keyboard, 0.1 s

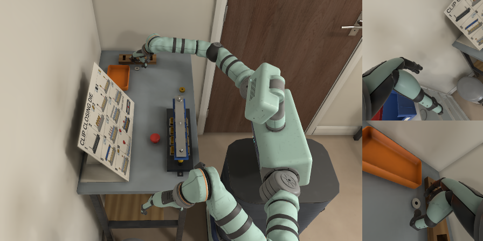R -161 1162 1256, 1 100 -1, -89 1 46, 22, tips 13 16 91, 14 64 91, 5 36 62. L -6 871 361, 0 100 0, 100 0 3, 81, tips 13 10 103, 18 -89 104, 3 -90 105. Base. Camera 1195, 4 79 61, 100 -5 0

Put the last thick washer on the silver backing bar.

R> a3 f4 w3 x1
